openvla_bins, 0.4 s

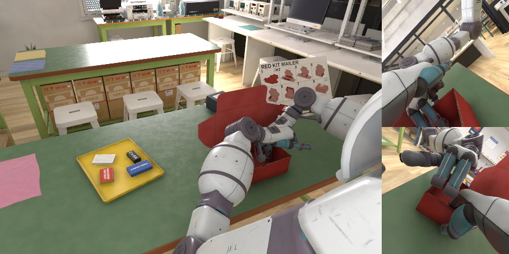R 330 108 1074, -8 85 53, -91 16 -39, 8, tips 21 44 153, 30 73 154, 5 72 155. L 355 90 994, 39 56 73, -83 56 2, 0, tips 84 -118 99, 33 -62 90, 7 -61 92. Base. Camera 685, -1 -85 -53

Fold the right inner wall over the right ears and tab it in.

126 127 126 131 130 123 35 128 123 128 128 132 128 128 132 128 128 128 128 128 128 128 0 128 128 128 128 128 128 128 128 128 128 128 128
